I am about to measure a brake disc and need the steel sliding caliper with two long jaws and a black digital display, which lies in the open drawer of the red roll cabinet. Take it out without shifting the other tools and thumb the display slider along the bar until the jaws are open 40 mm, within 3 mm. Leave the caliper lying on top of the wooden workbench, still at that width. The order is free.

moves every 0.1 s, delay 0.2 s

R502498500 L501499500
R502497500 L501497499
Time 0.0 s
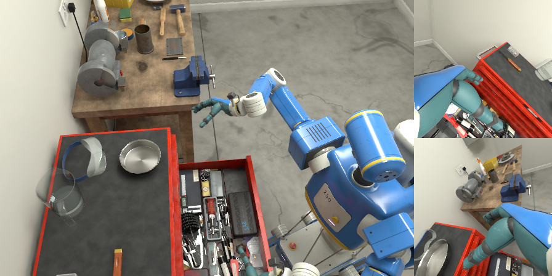C554 R493750460416541464476531592096t515488623i521606624m504606625e569763517 L517758324444542571556456570096t515512623i521394624m504394625e602793281

R501492499e500493500 L502492499e500494500
R501486499e500486500 L502486499e500488500
R502479499e500479500 L502479500e500481500
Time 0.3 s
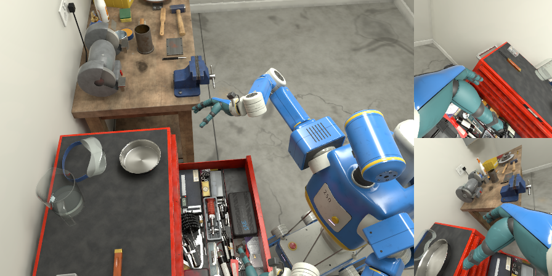C554 R493750460416541464476532592096t515488623i521606624m504606625e569763517 L517758324444542571556456570096t515512623i521394624m504394625e602792281

R502474500e500475500 L502474500e499476500
R502468500e500472499 L502469500e498472500
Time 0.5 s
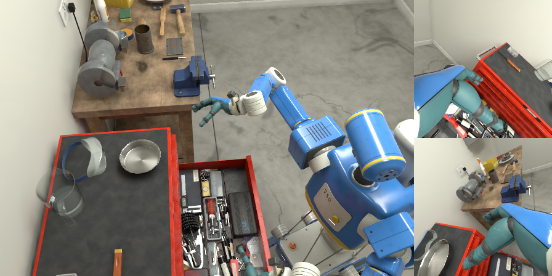C554 R492747460416541464476532592096t515488623i521606624m504606625e569759517 L517755324444542571556456570096t515512623i521394624m504394625e602789281

R501471500e500474499 L501472499e498475500
R502476499e500478499 L501477499e499479500
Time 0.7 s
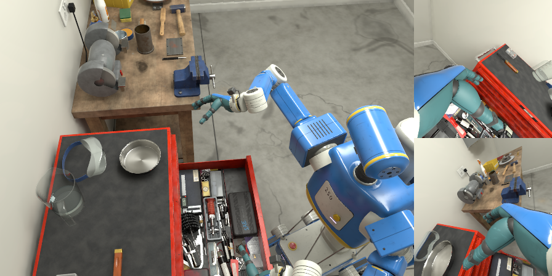C554 R493742460416541464476532592096t515488623i521606624m504606625e569754517 L517750324444542571556456570096t515512623i521394624m504394625e602783281

R502481499e500482500 L501481500e500483500
R502482499e500483500 L502482500e501484500
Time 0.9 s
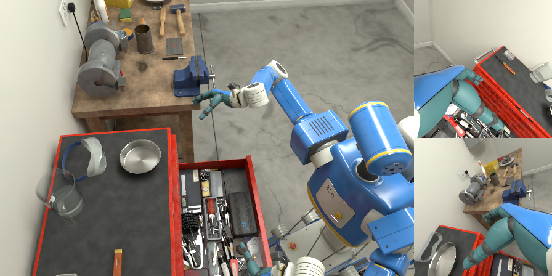C554 R493736460416541464476532592096t515488623i521606624m504606625e569749517 L517745324444542571556456570096t515512623i521394624m504394625e601779281

R501481500e500482500 L502481500e500483501
R501480500e500480500 L502480499e500482501
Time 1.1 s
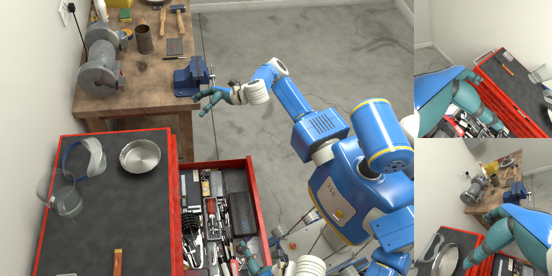C554 R493733460416541464476532592096t515488623i521606624m504606625e569746517 L517741324444542571556456570096t515512623i521394624m504394625e601776281

R502477500e500478500 L501477499e500479500
R502477499e500478500 L502478499e501479500
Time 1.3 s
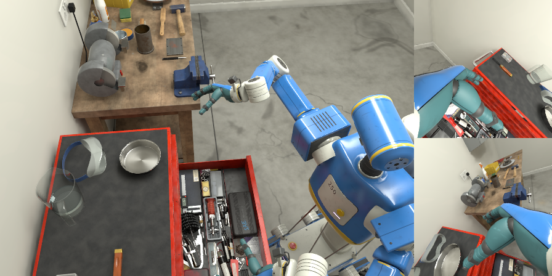C554 R493730460416541464476532592096t515488623i521606624m504606625e569743517 L517738324444542571556456570096t515512623i521394624m504394625e601772281

R502476499e500477500 L502477500e500478500
R502478499e500478500 L502478500e500480500
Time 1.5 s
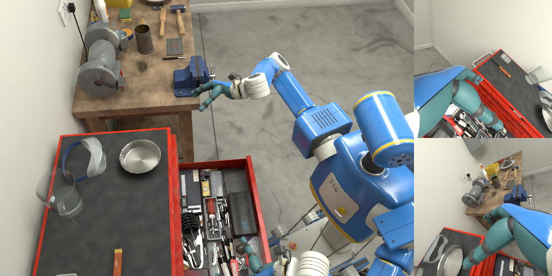C554 R493725460416541464476532592096t515488623i521606624m504606625e569738517 L517734324444542571556456570096t515512623i521394624m504394625e602768281

R502478500e500478500 L501477500e500479500
R502477500e500478500 L501477499e500479500
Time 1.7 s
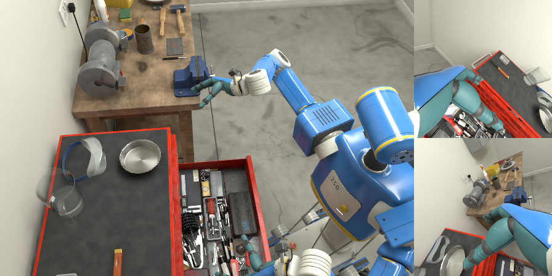C554 R493721460416541464476532592096t515488623i521606624m504606625e569734517 L517730324444542571556456570096t515512623i521394624m504394625e602764281

R501476500e500477500 L501477499e500479500
R501476499e500477500 L502477499e500479500
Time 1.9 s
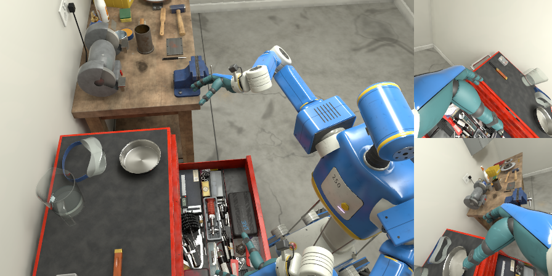C554 R493717460416541464476532592096t515488623i521606624m504606625e569730517 L517726324444542571556456570096t515512623i521394624m504394625e602760281

R502477499e500477500 L502478500e500479500
R502479499e500479500 L502480500e501481500
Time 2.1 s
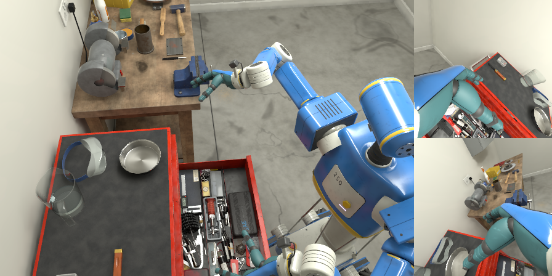C554 R493713460416541464476532592096t515488623i521606624m504606625e569726517 L517721324444542571556456570096t515512623i521394624m504394625e602756281

R502484500e500483501 L502485500e503485500
Re501489501 L502491499
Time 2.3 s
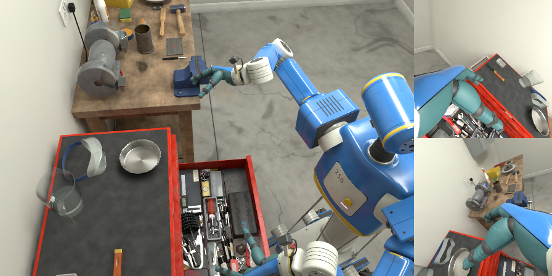C554 R493709460416541464476531592096t515488623i521606624m504606625e569722517 L517717324444542571556456570096t515512623i521394624m504394625e602752281

hold
hold
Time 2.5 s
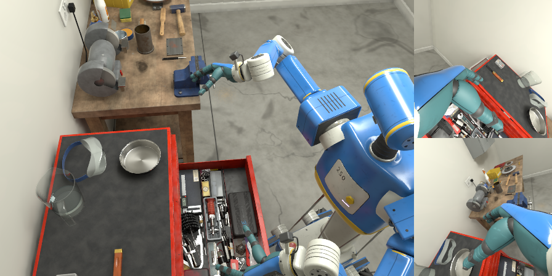C554 R493706460416541464476532592096t515488623i521606624m504606625e569719517 L517715324444542571556456570096t515512623i521394624m504394625e602749281

hold
hold
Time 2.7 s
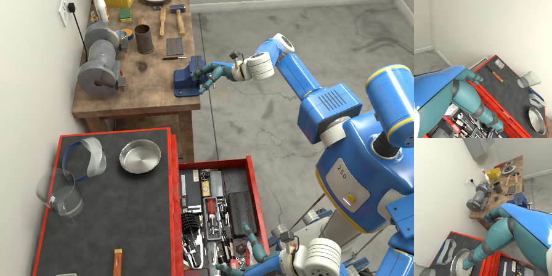C554 R493707460416541464477532592096t515488623i521606624m504606625e570720518 L517715324444542571556456570096t515512623i521394624m504394625e602750281

R502497499
B500499500
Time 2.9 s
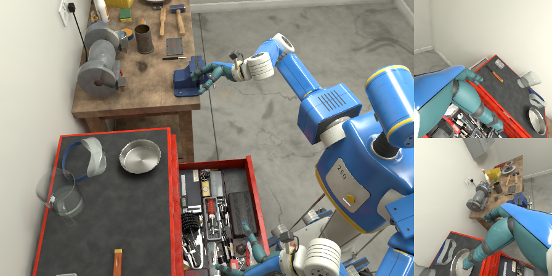C554 R492707460416541464476532592096t515488623i521606624m504606625e570719518 L517715324444542571556456570096t515512623i521394624m504394625e602750281

B499493500
B498483500
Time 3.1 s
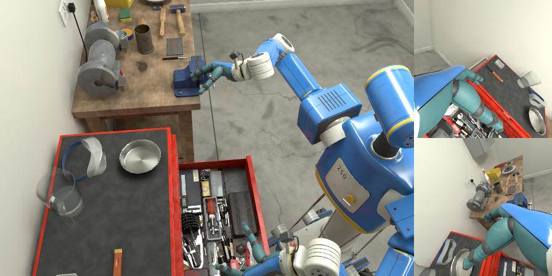C554 R493706460416541464476531592096t515488623i521606624m504606625e569719518 L517715324444542571556456570096t515512623i521394624m504394625e602750281

B498471500
B497460500
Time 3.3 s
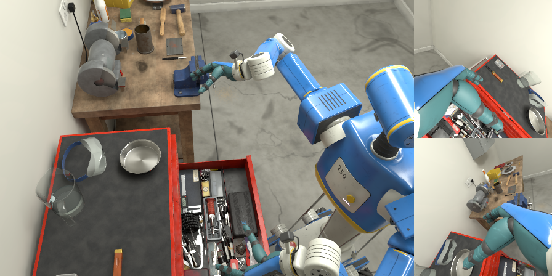C554 R492706460416541465476531592096t515488623i521606624m504606625e569719520 L517715325444542571556456570096t515512623i521394624m504394625e601749284

B496451501
B495444501
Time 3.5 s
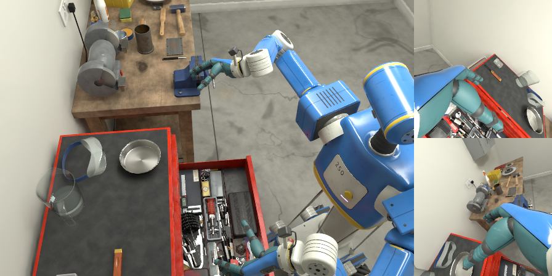C554 R490705467416541465476530592096t515488623i521606624m504606625e566720528 L514715331443541571556456570096t515512623i521394624m504394625e598749291

B494438500
B494434500
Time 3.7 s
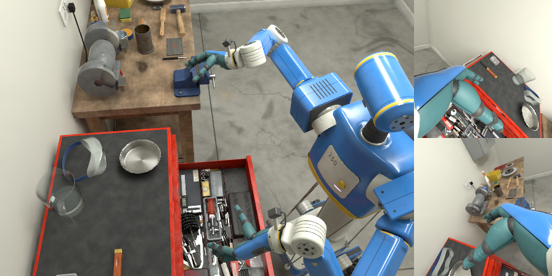C554 R485706480416541464476531592096t515488623i521606624m504606625e562720539 L509715344444542571556456570096t515512623i521394624m504394625e594749302

B494432501
B494432501
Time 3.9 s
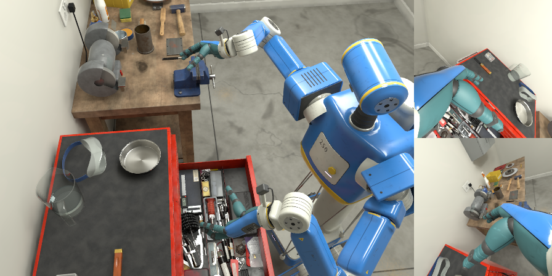C554 R480706494416541464476532592096t515488623i521606624m504606625e557720552 L504715358444542571556456570096t515512623i521394624m504394625e589749315

B494433500
B494436500
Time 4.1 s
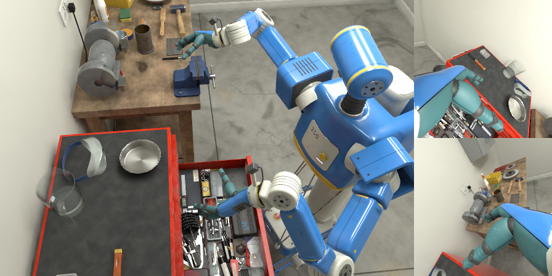C554 R475706507416541464476532592096t515488623i521606624m504606625e552719565 L500715371443542571556456571096t515512623i521394624m504394625e585749329

B495441500
B495447500
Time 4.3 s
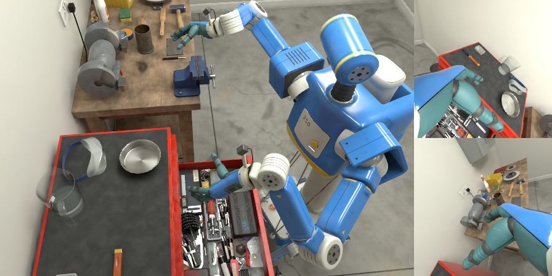C554 R470706521416541464476532592096t515488623i521606624m504606625e547719578 L495715385443542571556456571096t515512623i521394624m504394625e580749342

B496455500
B497466500
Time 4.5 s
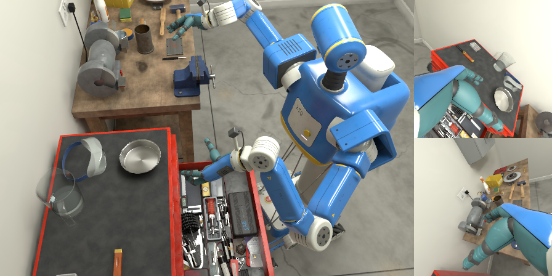C554 R466707532416541464476532592096t515488623i521606624m504606625e543719589 L491715397444542571556456571096t515512623i521394624m504394625e576750353

B498477500
B499487500
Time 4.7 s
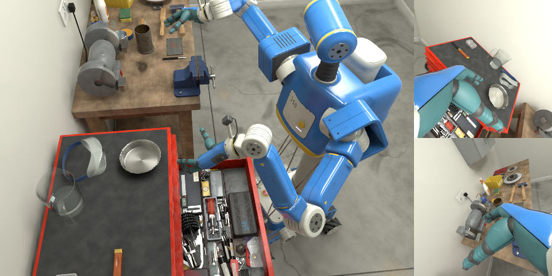C554 R463707540416541464476532592096t515488623i521606624m504606625e540719596 L488714404443543571556457571096t515512623i521394624m504394625e574750360

hold
hold
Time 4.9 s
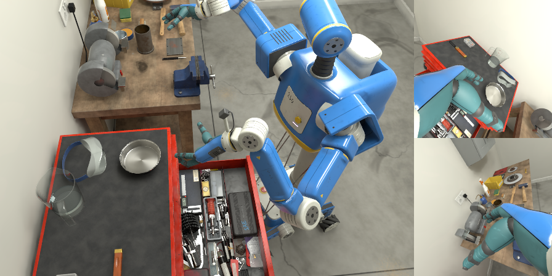C554 R462707543416541464476532592096t515488623i521606624m504606625e539718599 L487715407443543571556456571096t515512623i521394624m504394625e573750363

hold
hold
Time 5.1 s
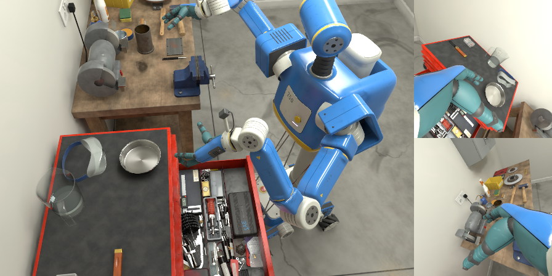C554 R462706541416541464476531592096t515488623i521606624m504606625e539718599 L487715406443542571556456571096t515512623i521394624m504394625e573750363

hold
hold
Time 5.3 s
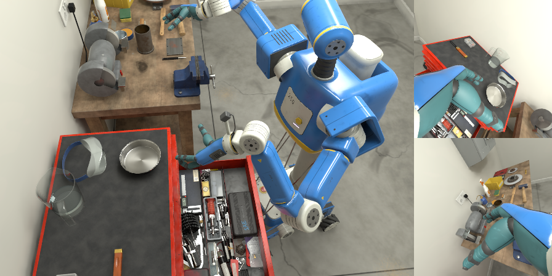C554 R463706540416541464476531592096t515488623i521606624m504606625e539719599 L488715404443542571556456570096t515512623i521394624m504394625e573750363

hold
hold
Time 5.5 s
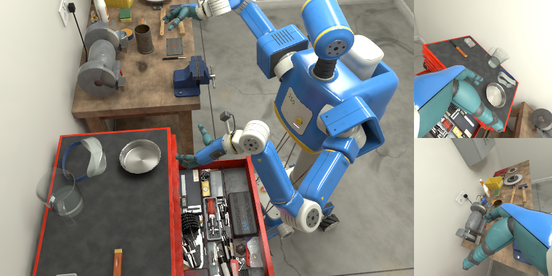C554 R462706542416541464476531592096t515488623i521606624m504606625e539719600 L487715406443542571556456570096t515512623i521394624m504394625e573749363

hold
hold
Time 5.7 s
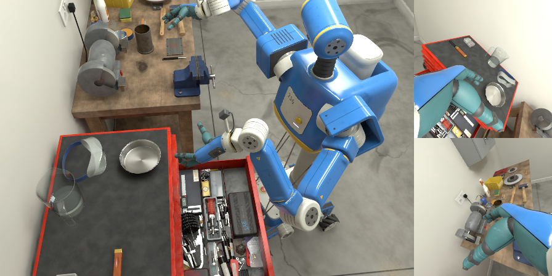C554 R462706542416541464476532592096t515488623i521606624m504606625e539719600 L487715406443542571556456571096t515512623i521394624m504394625e572749363

R502498499m500499500 L502499499
Ri498500500m500485500
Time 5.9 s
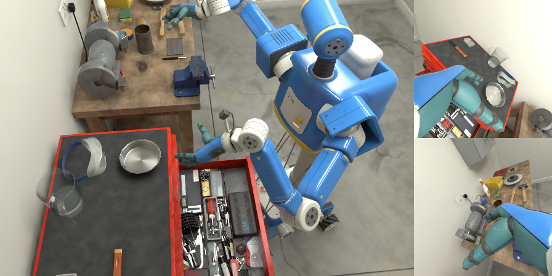C554 R462706542416541464476532592096t515488623i521606624m504606625e539719600 L487715406443542571556456571096t515512623i521394624m504394625e573749363

Ri496500500m500453485
Ri495500500m501445465
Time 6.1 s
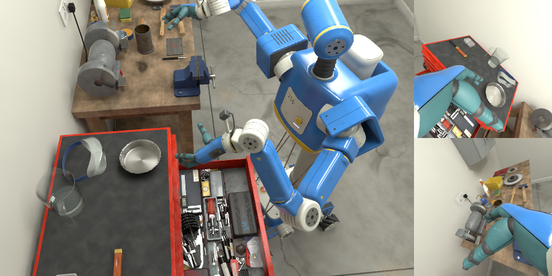C554 R462706542416541464476531592096t515488623i521606624m504603625e539719600 L487715406443542571556456571096t515512623i521394624m504394625e573749363

Rm502457453
Ri498500500m502481464
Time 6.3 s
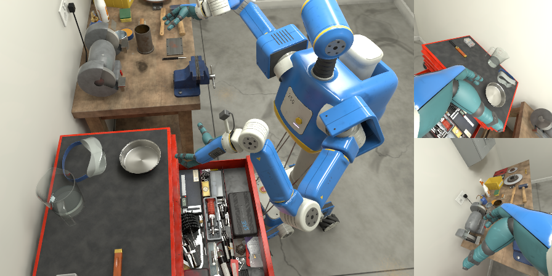C554 R462706542416541464476532592081t515488623i518606624m504562611e539719600 L487715406443542571556456571096t515512623i521394624m504394625e573750363

hold
Rm501499494
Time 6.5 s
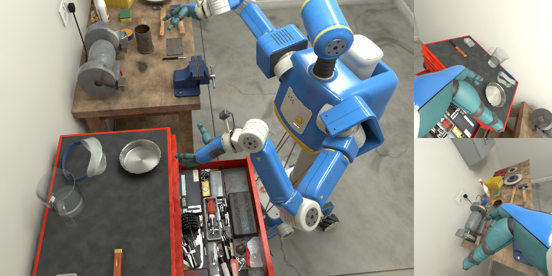C554 R462706542416541464476532592072t515488623i516604624m506545581e539719600 L487715406443542571556456571096t515512623i521394624m504394625e573750363

Rm500500498
R501502498500498500500t500511501i499489501 L502501499t500489501i500511501m500512500
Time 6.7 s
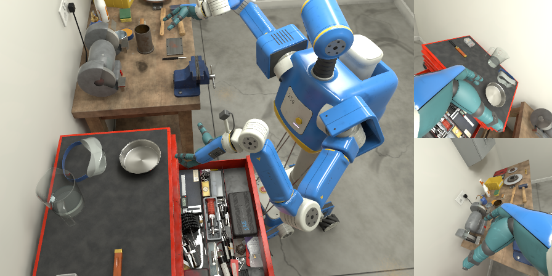C554 R462706542416541464476532592072t515488623i516605624m506543575e539719600 L487715406443542571556456571096t515512623i521394624m504394625e573750363

R500508495499495500500 L502505499499501500500
R498518491498491500500t500514501i500486501 L502511500t500487501i500513500m500512500
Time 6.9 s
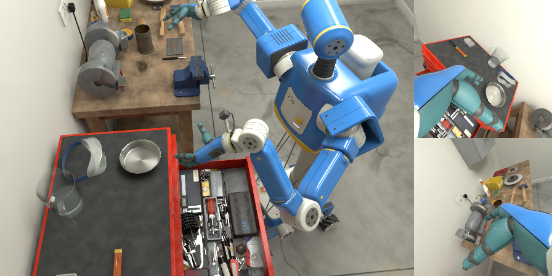C554 R462707542416541464476532592068t515490624i515603625m506544575e539720600 L487715406443542571556456571096t515510624i521397625m504396625e573750363

R495527487497486500500t500512500i500487500 L501516500498501501500t500488500i500511500m500512500
R494535484497483500500t500513500i500487500 L501522500497502501500t500488500i500512500m500512500
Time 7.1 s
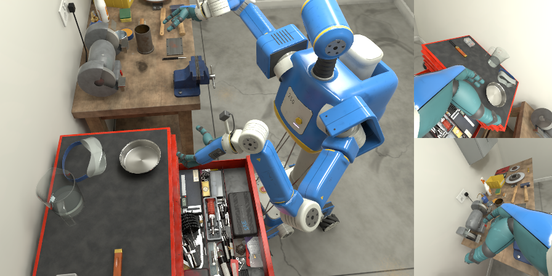C554 R462710540418541459471533590054t515499624i515593625m506544575e539723601 L487717406444543571556457570080t515501624i521406625m504405625e573751363

R494541481497480500500t500513500i500488500 L501527500496503501500t500488500i500512500m500512500
R494544478497479500500t500504500i500497500e511541505 L502532500496503501500t500489500i500512500m500512500
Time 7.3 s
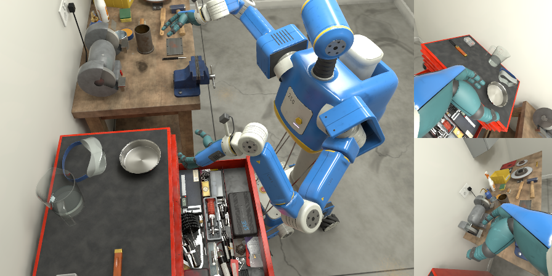C554 R460716537424540449461535585042t515507624i515584625m506544575e540730602 L487721406444544571557459571065t515493625i521414625m504413625e575754363

R495547476497478500500t500515499i501486499m500500497e513539503 L503535500496503501500t500490500i500512500m500512500
R497549474498479500500t500502500i500497500m500500499e514534502 L503536500496503501500t500491500i500512500m500512500
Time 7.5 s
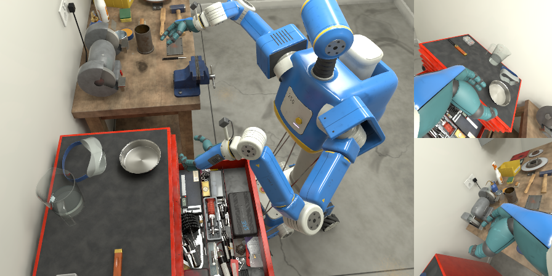C554 R459725532432539438450536579033t515513624i515579625m506544575e542739603 L487727406446545571559461571051t515487625i521421625m504420625e577758363

R499550473498479500500t500502500i500499500e513532500 L503537500496503502500t500491500i500512500m500512500
R501552471498480500500m500500501e511529498 L503538501496503502500t500490500i500512500m500512500
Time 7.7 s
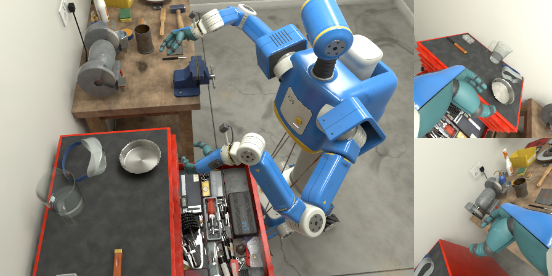C554 R458735527441538429439537570024t515519624i516573625m506544573e545746603 L487734406447547570561463571038t515481625i521429626m504428625e581762363

R502552470499481500500m500500501e508525498 L504538501496503501500t500489500i500506500m500511500
R505550469500482500500e505519497 L504536500495503501500t500489500i500506500m500506500
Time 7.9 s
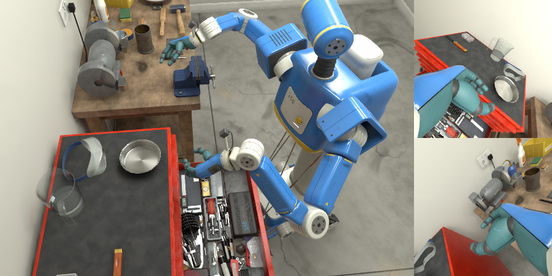C554 R459745521451537421430538561028t515517624i515576625m506544574e547751603 L488742407447548570562466570025t515476625i521436626m504435626e585767363

R508550469500482501500e504516497 L504537500495503501500t500497499i500504499m500502499
R512549468500483501500 L504537500496503501500t501487495i499512496m500506497
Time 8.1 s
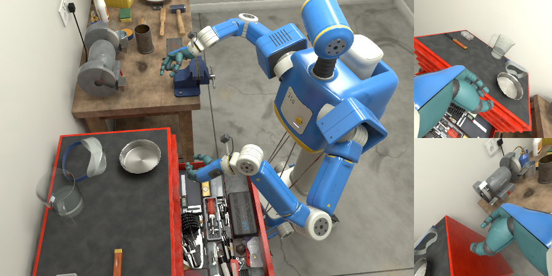C554 R459755515461537416424538552028t515517624i515576625m506544574e548755603 L488750407449550570564468570014t515469625i521439626m504441626e588771363

R515548467501485501500 L504537501496503501500t500496499i500503499m500502499
R518545466502486501500 L505537500496503501500t501486496i500508498m500505499
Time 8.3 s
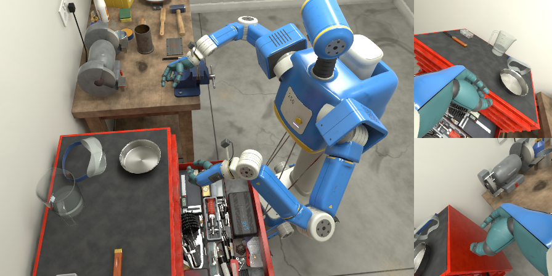C554 R462765509471536411418538542028t515517624i515576625m506544574e549759602 L489757407450552569566471570008t516466623i521444624m504442625e592775364

R521544466503487501500 L505537500496503502500t502479492i499511495m500506498
R525542466503488502500 L505537500496503502500t499504502i500496502m500498501
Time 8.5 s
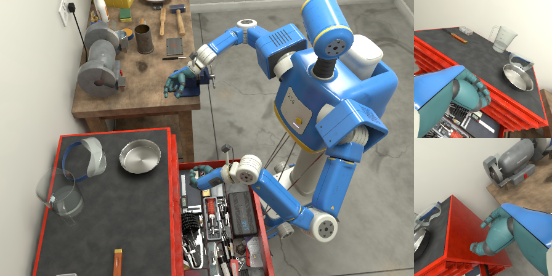C554 R465774502479537410414537535028t515517624i515576625m506544574e549762600 L489764407451554569567473569000t516460622i521447624m504445624e595778365

R529539466503489502500 L505537501496503502500
R532538465503490502500e501527486 L505537501496503501500
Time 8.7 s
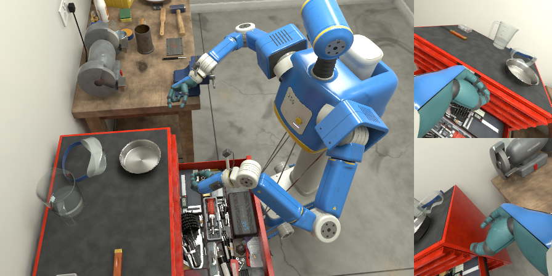C554 R469783496486539409411535529028t515517624i515576625m506544574e548767598 L490772407451555568569476568000t515456621i520447624m504447623e599782366

R532537463504491502500e500529482 L505537501496502501500
R531536461505492503500e500534477 L504537500495502501500
